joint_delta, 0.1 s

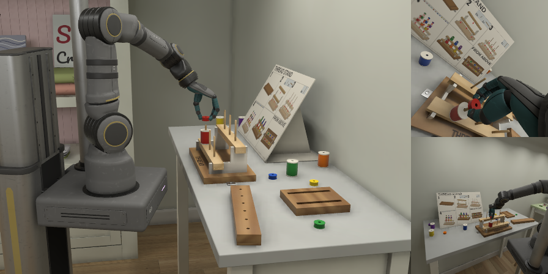R joints -40 -6 27 120 -38 55 84, 278 300 144, 0 0 -100, 100 3 0, 19, tips 13 23 104, 20 54 105, 6 55 106. Torso joints 496. Base. Camera 455 -1139 465, -12 96 -26, 99 12 0

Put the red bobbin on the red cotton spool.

R498513512506468508528485t500505499i500498500m500496499 B500500500
